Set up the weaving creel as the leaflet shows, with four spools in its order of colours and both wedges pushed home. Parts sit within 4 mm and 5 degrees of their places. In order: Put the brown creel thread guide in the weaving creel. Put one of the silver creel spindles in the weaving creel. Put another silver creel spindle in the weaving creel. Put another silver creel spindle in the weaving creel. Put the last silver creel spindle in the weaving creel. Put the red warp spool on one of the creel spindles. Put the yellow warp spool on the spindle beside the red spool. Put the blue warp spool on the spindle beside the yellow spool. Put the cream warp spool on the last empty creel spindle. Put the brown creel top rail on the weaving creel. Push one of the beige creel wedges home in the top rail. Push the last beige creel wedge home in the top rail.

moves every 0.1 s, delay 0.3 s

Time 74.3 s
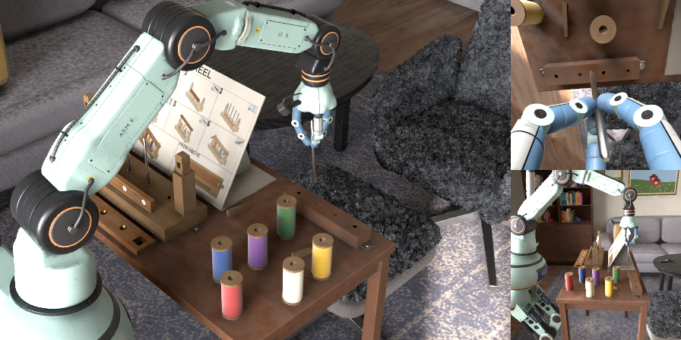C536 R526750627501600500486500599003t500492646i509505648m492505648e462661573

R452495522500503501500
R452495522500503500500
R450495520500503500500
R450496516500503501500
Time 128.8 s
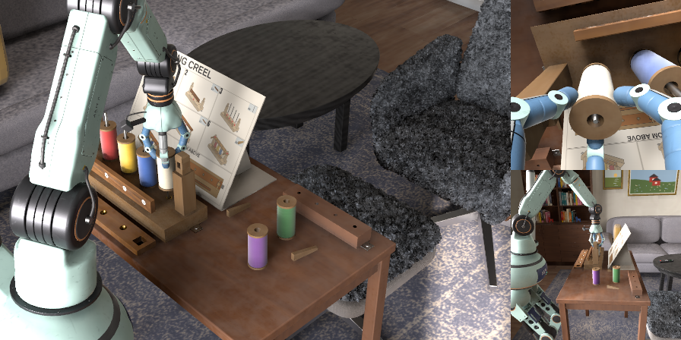C536 R444774641501600499494501600039t500472646i524514646m477513646e430649580

R500505500
hold
hold
Rt500507497i491493496m508495497
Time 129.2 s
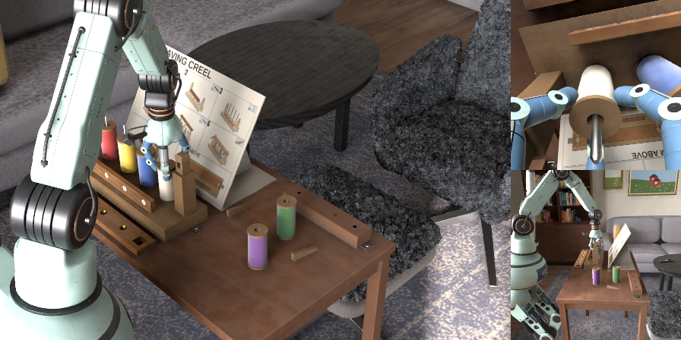C536 R444781641501600500494500600039t500472646i524514646m477513646e431653585

Rt500499500i499500500m501500500
Rt500498500i502501500m498501500
Rt500496500i503502500m496502500
Rt500490500i509505500m490506500
Rt500478500i521512499m479512500
Ri517510500m482511500
Rt500488500m488507500
hold
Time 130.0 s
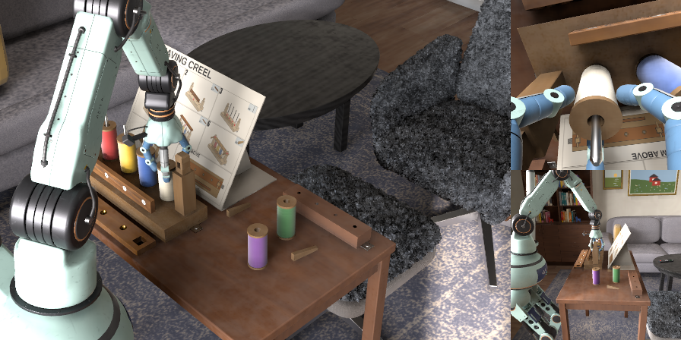C536 R444781641501600500494500600049t500467646i528516646m472515646e432653585

Ri501501500
hold
hold
R500496500
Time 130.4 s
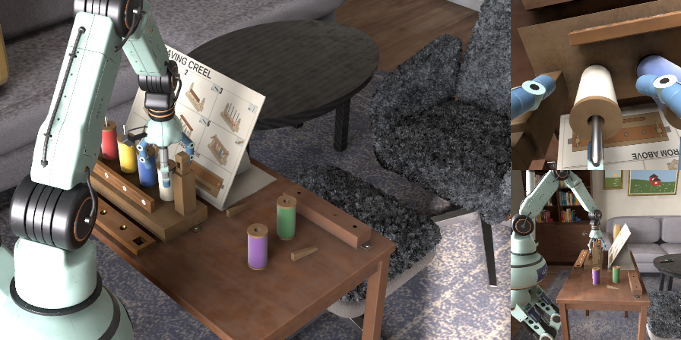C536 R444781641501600500494500600088t500448646i545526646m455526646e432653585

R500489500
R500479500
R500469500
R498462501500503500500
R493459501500507500500
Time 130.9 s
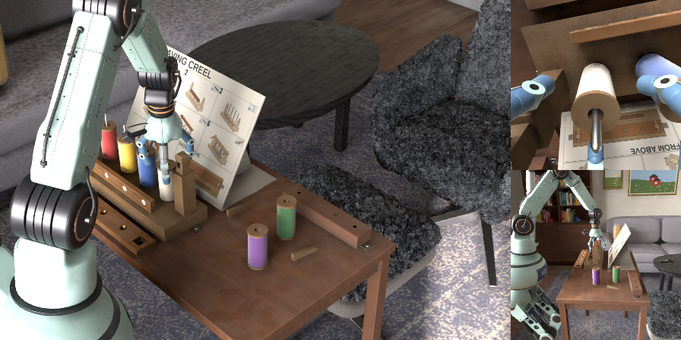C536 R444778641501600500494500600088t500448646i545526646m455526646e431652584

R485468500499512500500
R475484501499516500500
R465500502500517501500
R457510502500517501500
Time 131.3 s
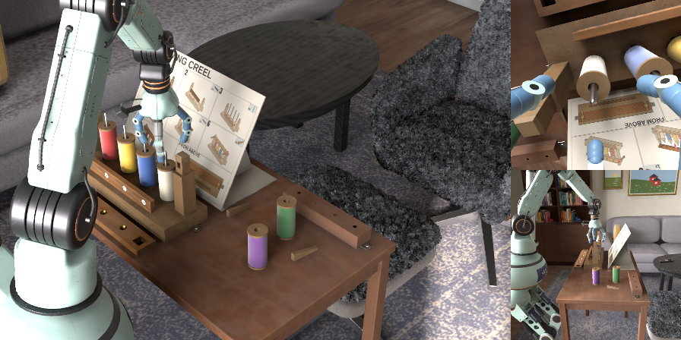C536 R442761641502600501501499600088t500448646i545526646m455526646e428645575

R452513502500517500500
R451514503500517500500
R456516502500518501500
R463518501500518501500
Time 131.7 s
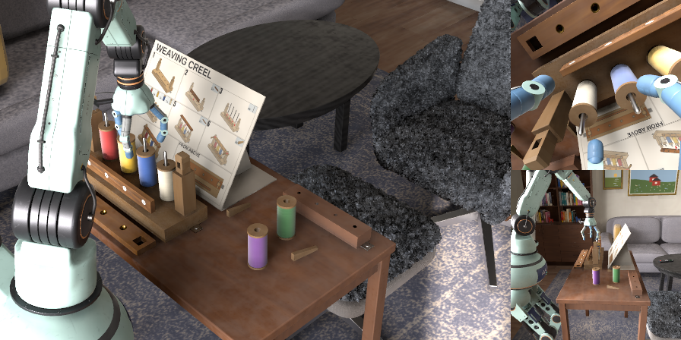C536 R425762642502600500527500596088t500448646i545526646m455526646e423644574

R470522502501517501500
R473531502501517501500
R478538501500516501500
R487539500500514501500
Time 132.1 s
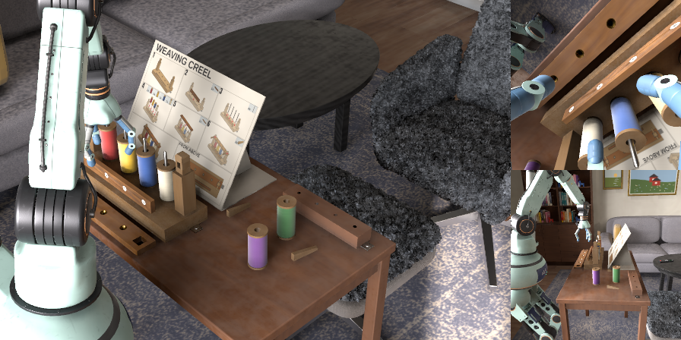C536 R407769642502600500552499586088t500448646i545526646m455526646e416646580

R494533500501511500500
R499524500501506500500
R500514500
R500505499500501500500
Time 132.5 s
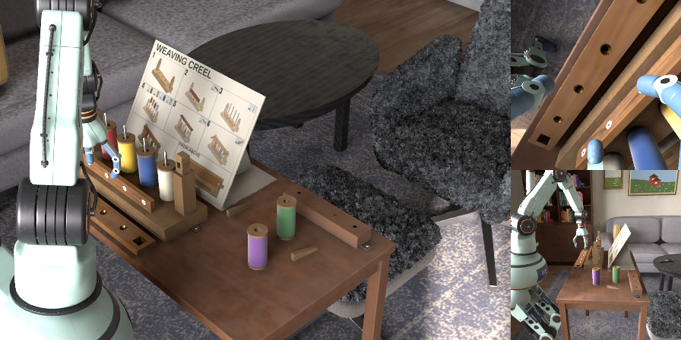C536 R399785643501600500570500571088t500448646i545526646m455526646e412653590

hold
R500500500
hold
R500504500501500500500
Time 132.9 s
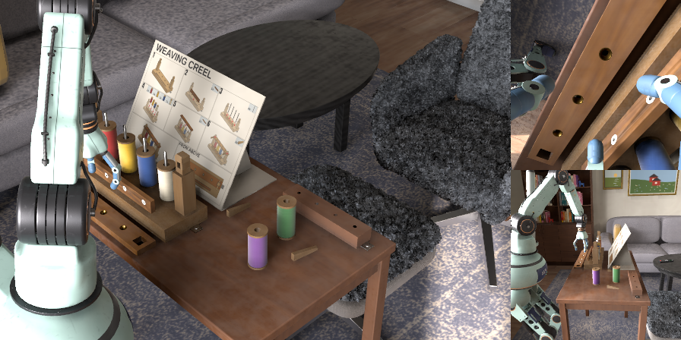C536 R398790643501600500573499568088t500448646i545526646m455526646e411657594

R500510500503500498500
R501517500504500496500
R501523500505499495500
R500525500505499496500
R499523499503500497500
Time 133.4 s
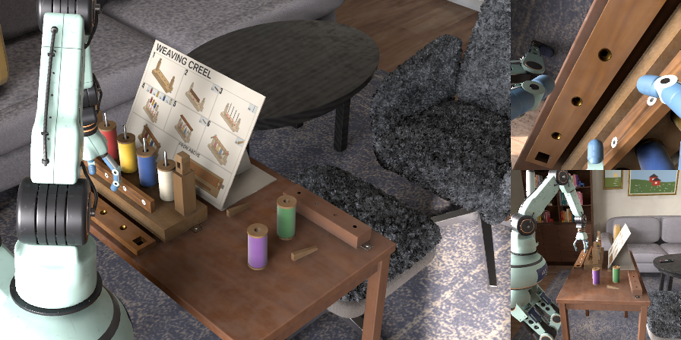C536 R399793643502600502573497568088t500448646i545526646m455526646e411658595

R499518499
R500513500501500500500
R500510500499500502500
R500507499496500504500
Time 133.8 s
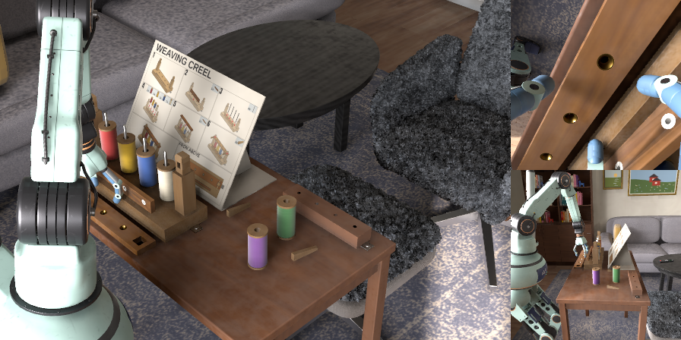C536 R399803643508599508572489568088t500448646i545526646m455526646e408664600

R499506499495500506500
R499505499496500505500
R499503499497500503500
hold
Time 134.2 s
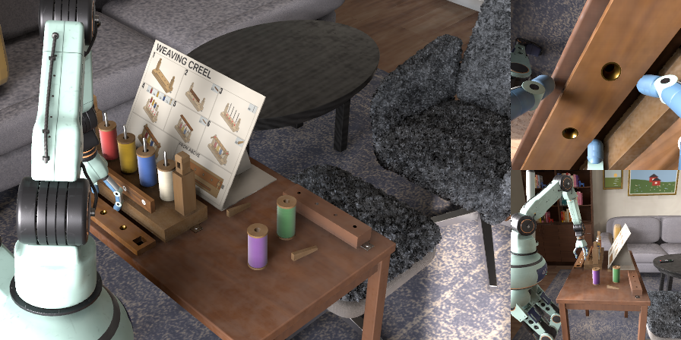C536 R399808643505600506572492569088t500448646i545526646m455526646e409667603

R499501500499500501500m500499501
hold
Ri500498501
hold
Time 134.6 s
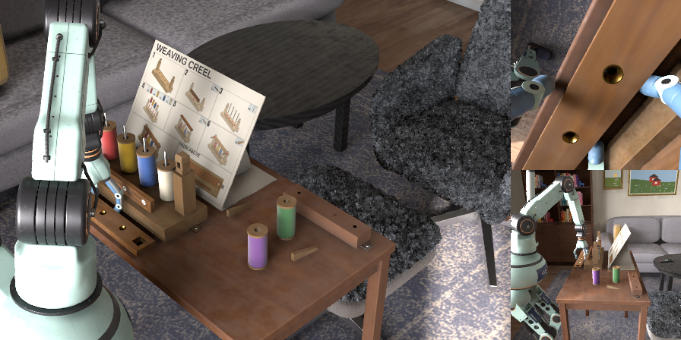C536 R398809642501600501573499569089t500448646i545527646m455527646e410669604

Rt500512500i490493500m510493500
Rm510494500
R500502499t500512500m499500500
Rt500501500i500499500m501499500
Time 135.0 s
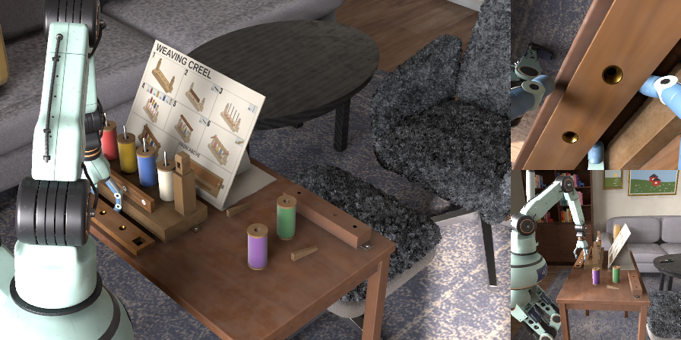C536 R398809642500600501573499569089t500448646i545527647m454527647e410669604

Rt500505499i494495499m507495499
Rt500510497i488491497m515490497
Rt500514497i484488496m518488496
Rm513490497
Rt500518496i489488497m509489498
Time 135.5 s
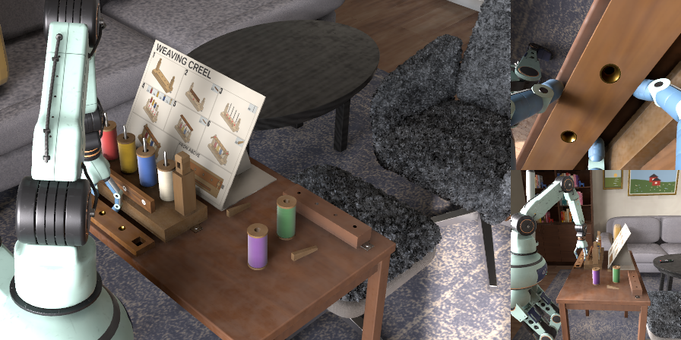C536 R398809642500600501573499569076t500457647i539524647m458525647e410669604

Rt500517497i493488498m505488499
Ri494487498
Ri495486498m504487498
hold
